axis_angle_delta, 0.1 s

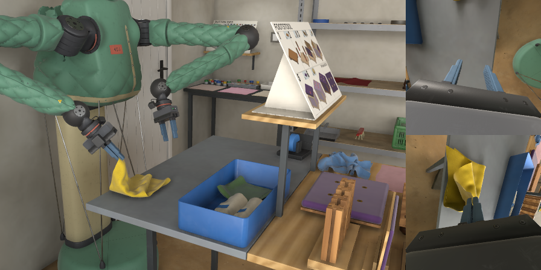R 465 -425 918, 56 34 -75, 64 40 66, 2. L 470 -107 912, 37 -23 -90, -89 19 -42, 50. Base. Camera 1310 -1423 1385, -44 85 -28, 88 47 2

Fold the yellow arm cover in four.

right position: -0.4 -1.6 0.6; rotation: -0.02 0.07 1.00 6.4; gripper: 0.0
left position: -0.4 -3.7 0.0; rotation: -0.54 -0.42 -0.73 5.3; gripper: 4.6
base: 0.0 0.0 0.0
